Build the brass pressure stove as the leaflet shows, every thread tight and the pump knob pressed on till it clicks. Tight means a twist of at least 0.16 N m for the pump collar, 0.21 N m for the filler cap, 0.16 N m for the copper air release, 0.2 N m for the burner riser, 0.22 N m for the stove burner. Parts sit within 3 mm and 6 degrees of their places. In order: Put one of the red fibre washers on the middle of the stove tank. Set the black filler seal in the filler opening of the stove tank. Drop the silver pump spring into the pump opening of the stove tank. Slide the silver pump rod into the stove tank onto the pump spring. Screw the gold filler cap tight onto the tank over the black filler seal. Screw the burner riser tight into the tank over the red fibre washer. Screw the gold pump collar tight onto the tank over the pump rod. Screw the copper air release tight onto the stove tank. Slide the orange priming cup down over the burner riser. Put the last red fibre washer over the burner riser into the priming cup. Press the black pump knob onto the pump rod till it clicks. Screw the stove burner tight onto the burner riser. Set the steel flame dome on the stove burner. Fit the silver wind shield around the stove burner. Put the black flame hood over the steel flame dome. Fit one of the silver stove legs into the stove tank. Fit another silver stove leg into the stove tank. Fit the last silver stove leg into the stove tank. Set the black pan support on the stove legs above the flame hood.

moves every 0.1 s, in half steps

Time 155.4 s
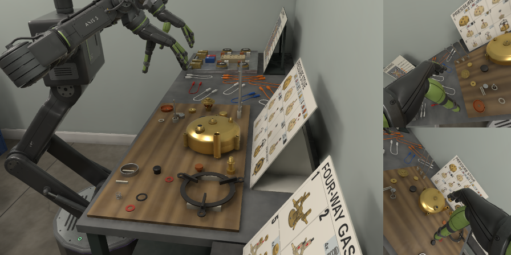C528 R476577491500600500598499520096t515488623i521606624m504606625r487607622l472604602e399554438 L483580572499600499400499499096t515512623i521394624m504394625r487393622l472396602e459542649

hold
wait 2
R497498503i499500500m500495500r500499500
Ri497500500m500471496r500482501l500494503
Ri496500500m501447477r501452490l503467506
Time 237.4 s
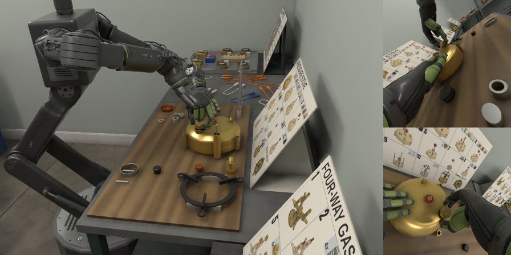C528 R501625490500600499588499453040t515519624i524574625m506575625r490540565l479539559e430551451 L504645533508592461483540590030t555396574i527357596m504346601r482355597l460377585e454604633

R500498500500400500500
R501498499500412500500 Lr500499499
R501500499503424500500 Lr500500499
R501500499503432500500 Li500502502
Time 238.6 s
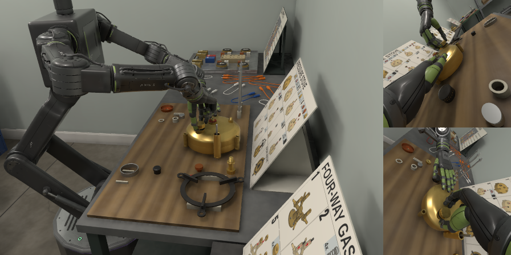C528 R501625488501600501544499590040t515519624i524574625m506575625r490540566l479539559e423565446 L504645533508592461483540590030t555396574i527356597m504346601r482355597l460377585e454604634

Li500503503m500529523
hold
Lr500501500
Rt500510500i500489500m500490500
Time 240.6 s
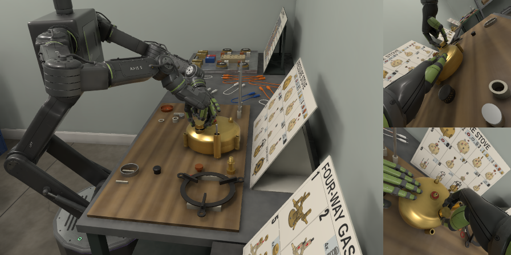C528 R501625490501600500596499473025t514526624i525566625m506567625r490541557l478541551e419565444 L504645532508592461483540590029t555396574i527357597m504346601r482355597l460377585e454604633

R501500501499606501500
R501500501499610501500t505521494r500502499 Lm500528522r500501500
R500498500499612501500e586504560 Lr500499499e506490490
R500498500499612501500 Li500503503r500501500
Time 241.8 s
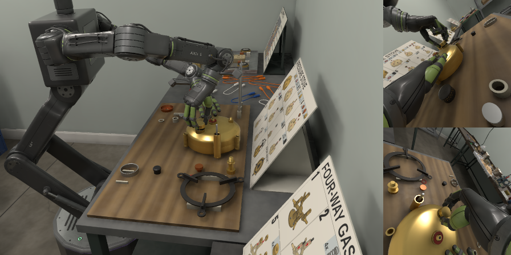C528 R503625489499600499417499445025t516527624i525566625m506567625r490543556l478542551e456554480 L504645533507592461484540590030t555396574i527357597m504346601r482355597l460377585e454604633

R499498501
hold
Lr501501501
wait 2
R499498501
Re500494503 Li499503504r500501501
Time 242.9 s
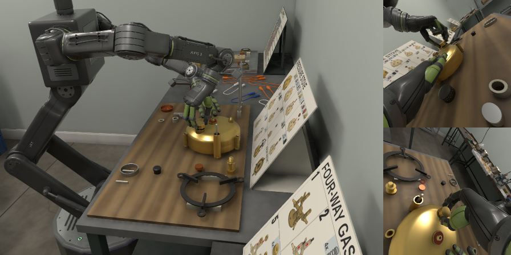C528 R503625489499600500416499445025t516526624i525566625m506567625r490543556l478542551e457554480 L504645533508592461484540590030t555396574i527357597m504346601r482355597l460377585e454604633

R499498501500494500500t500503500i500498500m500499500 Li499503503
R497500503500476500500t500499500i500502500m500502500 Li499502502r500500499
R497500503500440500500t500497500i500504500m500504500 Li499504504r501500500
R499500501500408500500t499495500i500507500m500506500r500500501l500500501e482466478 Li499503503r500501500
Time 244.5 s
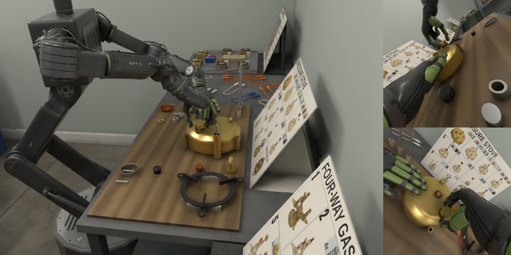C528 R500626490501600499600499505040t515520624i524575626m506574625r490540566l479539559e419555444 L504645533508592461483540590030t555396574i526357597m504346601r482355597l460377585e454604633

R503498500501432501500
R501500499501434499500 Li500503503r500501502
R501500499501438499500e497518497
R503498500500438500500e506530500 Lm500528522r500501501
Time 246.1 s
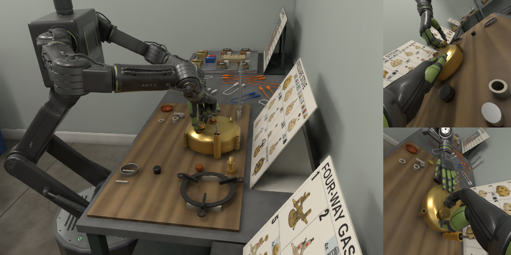C528 R501625488501600501543499590040t515520624i524575626m506574625r490540566l479539559e423565446 L504645533508592461483540590029t555396574i527357598m504346601r482355595l460377585e454604633

Li500502501r500499501
Lr500500502
Li500501500r501501503
Rt500507500i500492500m500494501 Li500501500r501501502
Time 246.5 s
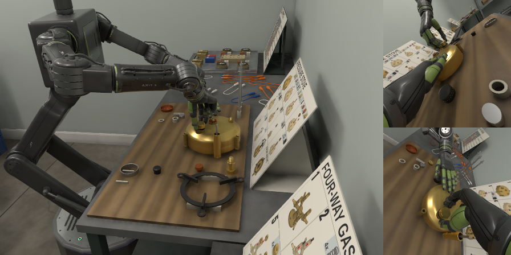C528 R501625488501600501543499590040t515520624i524575626m506574625r490540566l479539559e424565446 L504645533507592460483540590029t555396574i527357598m504347602r482354596l460377585e454604633

Rt500512500i500487500m500489501 Li500501499
Rt500508500i500491500m500492500 Lr500501501
Rt500505499i499500499m500500499r500500499
Rt501514496i498497498m500498497r500500497l500501498 Li500501500
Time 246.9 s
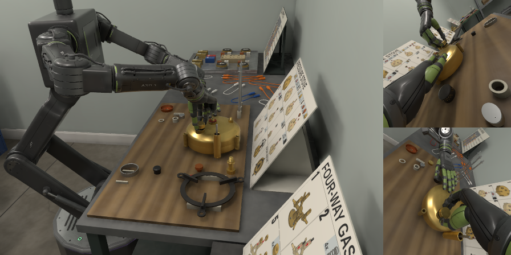C528 R501625488501600501543499590028t515524625i524567626m506568626r490540565l479539559e423565446 L504645533508592461483540590029t555396574i527357596m504346601r483355597l460377585e454604633

Rt502522493i498492497m500493496l501500497 Li500499498
R500500503500508500500i499491497r500500497l501501497 Lm500528522
R500498503500536500500t502523493i499488497m500489497r500500497l501501497 Li500501502
R500498503500564500500r500500497 Li500500501m500528522
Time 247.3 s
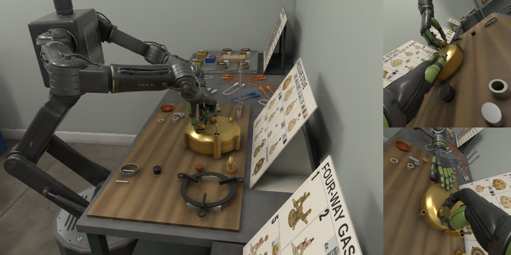C528 R501626488501600500558499581026t515526624i524566625m506567625r490540561l479540555e421565445 L504645533508592461483540590030t555396574i527357595m505346601r483355597l460377585e454605634

R500498503500574500500r500500497l500500498 Li500500502
R500500503500574500500r500500497l500500498 Li500499500m500528522
R500500503500572500500 Lr499501501
R500500503500570500500r500501498l500501498 Li500501502
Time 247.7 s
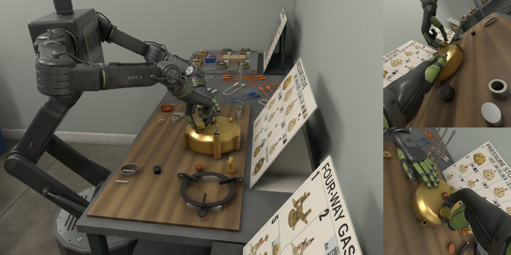C528 R501626489501600500592499540025t514526624i524566625m507567625r490540558l479540553e415563442 L504645533508592461483540590031t555396574i527355595m504346601r482355597l460377585e454604633

R500500503500572500500 Li500502502r500501502
R501500501500576500500 Li500502502
R501500501500580500500t505523493m499489496r499501499l500501499 Li500502502
R501498501500592500500
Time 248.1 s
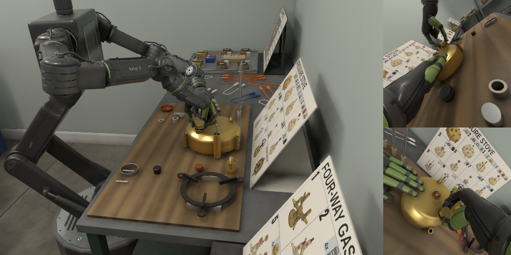C528 R501625489501600500599499484025t514526624i524566625m506567625r490541557l478542551e418564443 L504645533508592461483540590030t555396574i527356596m504346601r482355597l460377585e454604633

R501498501500602503500e567498533
R501500501500608503500r500502499 Lm500529522
R501500501499612501500e588498554
R500498500499614501500
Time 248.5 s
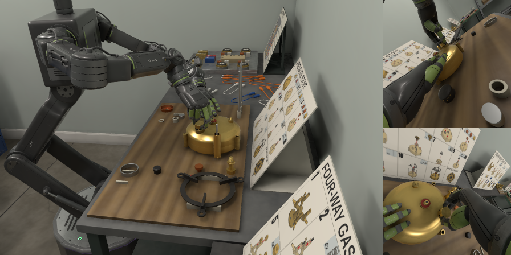C528 R502626490501600500566499425025t514526624i524566625m506567625r490543556l478542551e433564452 L504645533508592461483540590030t555396574i527356596m504346601r482355598l460377585e454604633

R500498500497612503500 Li499502502m500529522r500501500
R499500501499612504500e572500567 Lr500501500
R499500501500612503500e564472570 Lr500501499e506494490
R499500501500610503500e558454573 Lm500528522r500500499
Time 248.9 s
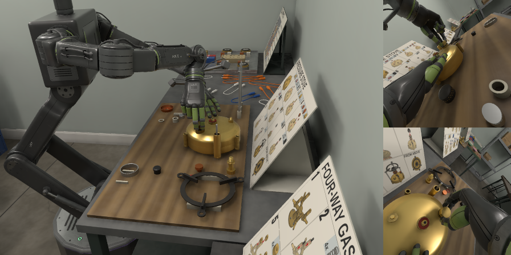C528 R502626490501600500480500402025t515526624i524566625m506567625r490543556l478542551e448562466 L504645533508592460483540590029t555396574i527357597m504347602r482356599l460377585e454605633

R499500501500610503500e548456569 Lr500500498e508486491
R499498501500612503500e539468564 Lr500500498
R499498501500602503500e533478556 Lm500527522r500499497
R499498501501562501500 Lr500498495
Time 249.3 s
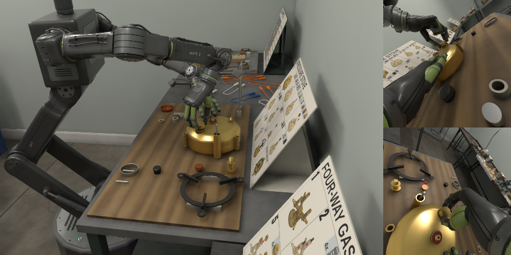C528 R503625489499600499418499442025t515527624i524566625m506567625r490543556l478542551e456555479 L504645533508592461483540590030t555396574i527356596m505346601r482355598l460377585e454604634

Li500502502r500497494
R499498501500502500500 Li500502503r500497494
Lr500500501
R499498501500500500500 Lr500501503
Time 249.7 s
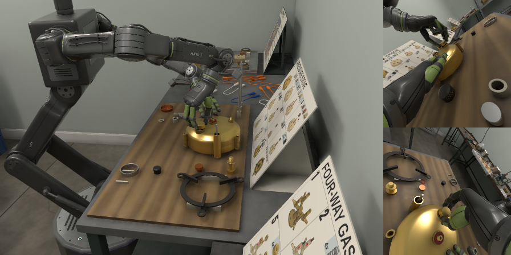C528 R503626489499600499416499445025t516527624i524566625m506567625r490543556l478542551e457555480 L504646533508592461483540590030t555396574i527356596m505345600r482352593l460377585e454604634

Rt502516496i498492498m500493498 Lr500503504
R499498501500494500500t501505499i500498499m500498499 Li500502502m499529523r500502503
R499500501500480500500t500499500i500501500m500501500e496486499
R499500501500444500500t499497500i500503500m500503500
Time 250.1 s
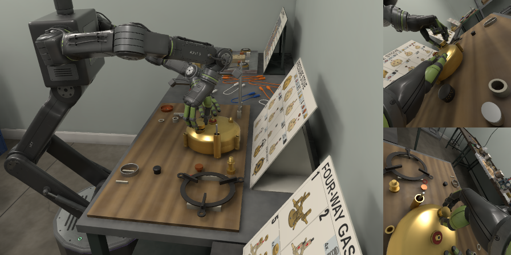C528 R503626489499600500423499436029t517525625i524568626m506568625r490543556l478542551e456554480 L504646533508592461483540590030t555396574i527356596m504345600r482354596l460377585e454604634

R499498501500410500500t499495500i500505500m500505500 Li500503504
R500498500500394500500t499494500i500507500m500507500r500499502l500500503 Lr500501501
R500498500500392500500t499496500i500504500m501504500r500498506l501498505e465468458
R500500500500392500500r500499504l500499503e457484446 Li500502502m499529523r500501501
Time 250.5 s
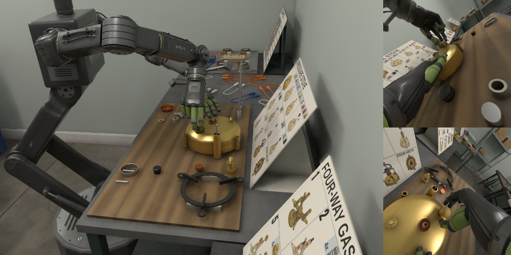C528 R502626490500600499481499402040t515519625i524575626m506574625r490542559l478541554e451548472 L504645533508592461483540590030t555396574i527356597m504346601r482354597l460377585e454604634

R499500501500392500500r500499506l500498504e446506431 Li500503503
R499500501500394500500i499499500r500499505l500499504e436516424 Li500502502m499530523r500501501
R500498500500394500500r500498503l501499503 Li500503503
R500498500500392500500r500500502l501500502e419522428
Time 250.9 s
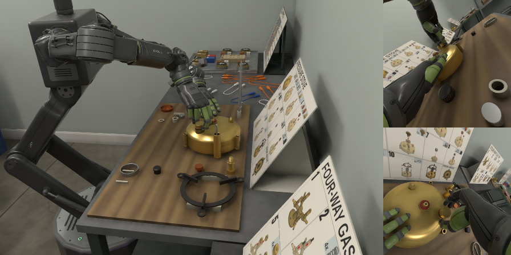C528 R502626490500600499566499425040t515519625i523574626m507574625r490540565l479539559e438549458 L504645533508592461483540590030t555396574i527356597m504346601r482355597l460377585e454604634

R499498499501392499500r500500501 Li500503503r500501501
R499498499501394499500
R500498500501398499500
R501500499500412500500 Lr501501501
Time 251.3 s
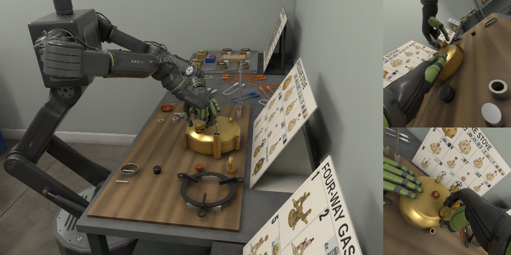C528 R500626490501600499600499492040t515519625i523574626m507574625r490540566l479539559e421554445 L504645533508592461483540590029t555396574i526357597m504346601r482355597l460377585e454604634

R501500499500426500500 Lm500529522
R503500500501432501500
R503500500503436500500
R503498500501438499500 Lm500528522
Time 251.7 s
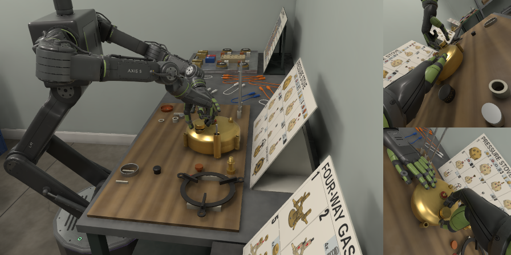C528 R500626489500600500594500535040t515519625i523574626m507574625r490540566l479539559e417556443 L504645533508592460483540590029t555396574i527357597m504346601r483355597l460377585e454604634

R501498499500438500500e506524500
R501498499500434500500e510536501 Li501502503
R500500500500428500500e522540506
R500498503501420499500e536540516 Le506492487
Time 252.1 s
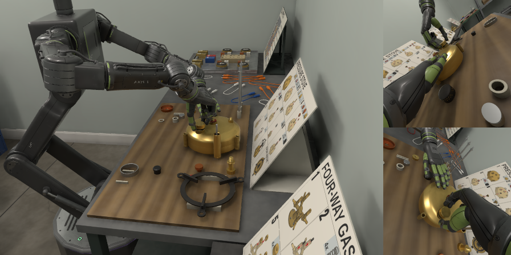C528 R501626488500600500560500580040t515519625i523574626m507574625r490540566l479539559e419562444 L504645533508592460483540590030t555396574i527356597m504346601r483355597l460377585e454604634

R500498503501438499500 Li500501502
hold
R500500503500494500500 Li500503503m499528522r500501501
hold
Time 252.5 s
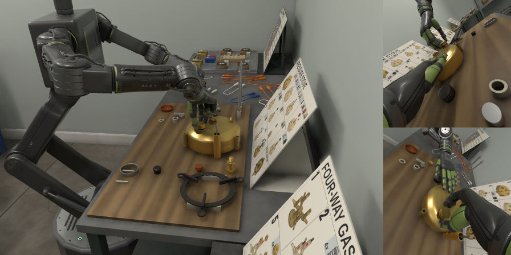C528 R501626488501600501543498590040t515519625i523574626m507574625r490540566l479539559e423566446 L504645533508592460483540590029t555396574i527357597m505346601r483355597l460377585e454604634

Rt500502500i500498500m500499500 Li500502501m499527522
R500498500t500513500i500488500m500488500 Lr500501501
hold
Rt500503499i500498499m500499499 Li500501500r499501502
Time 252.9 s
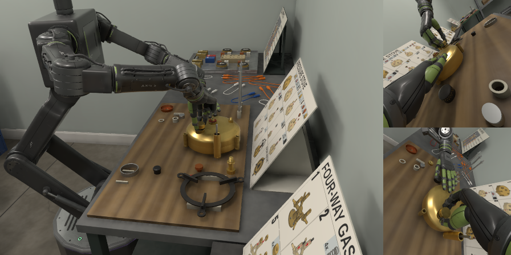C528 R501625488501600501543498590027t515524625i524566626m507567626r490540566l479539559e423566446 L504645533508591460483540590029t555396574i527357598m504347602r483356598l460377585e454604634

Rt501509497i499498498m499499498r500500499l500500499 Li500501500
Rt502518494i499494497m499495496r500500497l500500497 Li500501500r500500501
R501498501t502522493i499491497m499492496 Li501500498r500499500
R501498501500520500500m500492497r500500497l501500497 Li501499497r500502502
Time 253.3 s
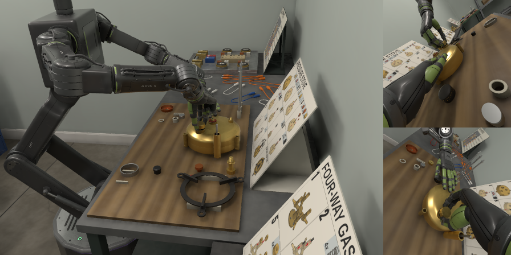C528 R501626488500600501545499590026t515526624i524566625m506568624r490540563l479539557e423566446 L504645533508591460483540590029t555396574i527357598m504346602r482355598l460377585e454604634

R501498501497552500500t502521494i499489498m500490498r500500497 Li501499496r500504504
R501498501497572500500l501501498 Li501498495r500501500
R501498501500574500500i498489497m500490497r500500497l500501498 Li500498495r500500499
R501498501500572500500l500500498 Li499500501m500527521r500499498
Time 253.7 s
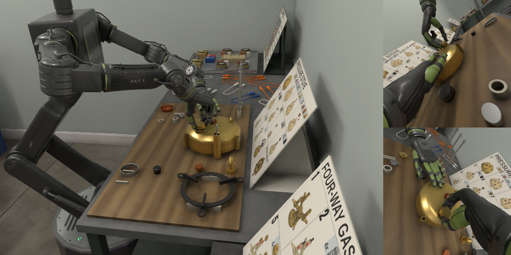C528 R501626489501600500582500557025t515526624i524566625m506567625r490540560l479540554e417564443 L504645533508592461483540590031t555396574i527355593m504346602r482356599l460377585e454604634

R501498501500570500500r500501497l500500498 Li499500502
R500500503500572500500 Li500502503
R500500500500576500500 Li500502502r501500498
R500498500500580500500r500501499l500501499 Lr501500498
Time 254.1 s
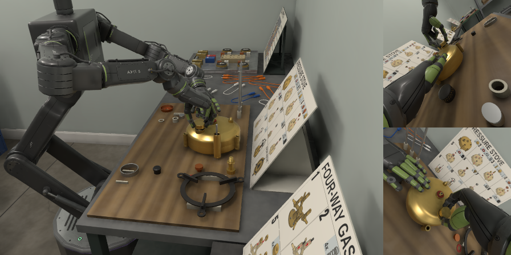C528 R501626489501600500600499507026t514526624i524566625m506568625r490541557l479540552e416563442 L504645533508592461483540590030t555396574i527356596m504346601r482356598l460377585e454604634

R501498501500588500500 Lr500500497
R501498501500598500500 Li500499500r500500497
R501498501500606500500r499501499l500501499e577500539
R501500501499610501500 Li500501502m500528522r500498495
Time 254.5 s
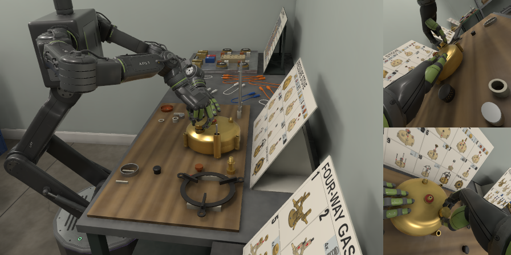C528 R501626490501600500578499438026t514526624i524566625m506567625r490542556l478542551e427564448 L504646533508592461483540590031t555396574i527355595m504345600r482355595l460377585e454604634

R500498500499612501500 Lr500499500
R500498500499610501500e579504562 Li500503503m500529523r500498500
R499498501499612501500 Li499504504r500501504
R499498501500612503500e566486567 Li499503503r500502504
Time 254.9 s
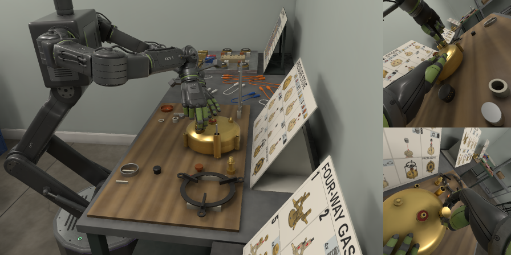C528 R502626490500600499507499400025t515527624i524566625m506568625r490542556l478542551e444566461 L504646533508592461483540590030t555396574i527356596m505346601r482354596l460377585e454604634

R499500501501610501500e558460567 Li500502502m499530523r500502503e506486487
R499500501500610500500e548448567 Lr500501501
R496498502499610501500e542462564
R497498503500608500500e535466560
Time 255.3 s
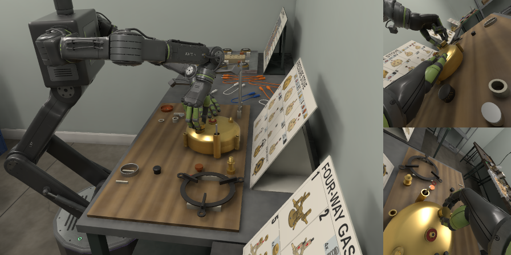C528 R503626489499600499432499426026t515526624i524566625m506567625r490542556l478542551e454557475 L504645533508592461483540590030t555396574i527356596m504346601r482355597l460377585e454604634

R499498501500578500500e524478543 Lr500501501
R500498503501534499500 Li499502502
Lm499529523
hold
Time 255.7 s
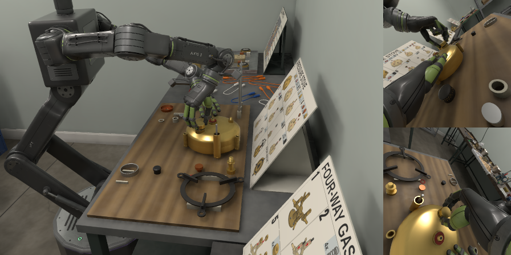C528 R503626489499600499416499446025t515526624i524566625m506567625r490542556l478542551e457554480 L504645533508592460483540590030t555396574i526357596m504346601r482355597l460377585e454604634

Rt502519494i498490497m500492497r500501500
R499498504501494501500t501509498i499496499m500496499 Li500502503
R499500504500488500500t500499500i500501500m500501500r500499500
R497500503500458500500t500497500i500502500m500502500r500499500 Lm499529523
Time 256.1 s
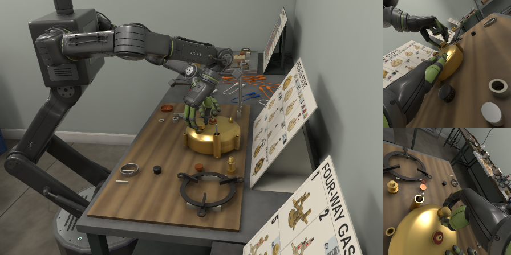C528 R503626489499600499420499440028t516525624i524568625m506569625r490542556l478542551e457554480 L504645533508592460483540590030t555396574i527356597m504346601r482355597l460377585e454604634

R499500501500420500500t499495500i500504500m500504500e483472480
R500498500500398500500t499494500i500505500m500506500r500499502l500499501 Li500502502
R500498500500390500500t499496500i500505500m500504500r500499506l501498505 Lr500501502
R500498500500392500500i500502500r500499506l500499504
